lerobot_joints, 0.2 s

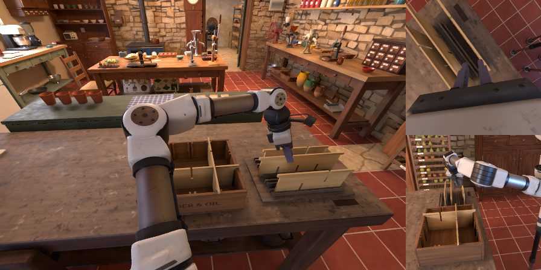R joints -17 110 91 94 51 68 45, 644 -366 1007, -22 -41 -88, -89 46 1, 22. Torso joints 603. Base. Camera 257 -12 1410, 80 -11 -59, -13 -99 0
{"j1.pos": -17.4, "j2.pos": 109.9, "j3.pos": 90.7, "j4.pos": 94.0, "j5.pos": 50.6, "j6.pos": 67.7, "j7.pos": 45.1, "grip.pos": 20, "t1.pos": 603.1, "forward.pos": 0.0, "left.pos": 0.0, "turn_left.pos": 0.0}

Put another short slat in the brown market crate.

{"j1.pos": -12.5, "j2.pos": 109.9, "j3.pos": 91.2, "j4.pos": 96.7, "j5.pos": 59.6, "j6.pos": 60.9, "j7.pos": 23.9, "grip.pos": 20, "t1.pos": 603.6, "forward.pos": -0.1, "left.pos": 0.0, "turn_left.pos": 0.0}
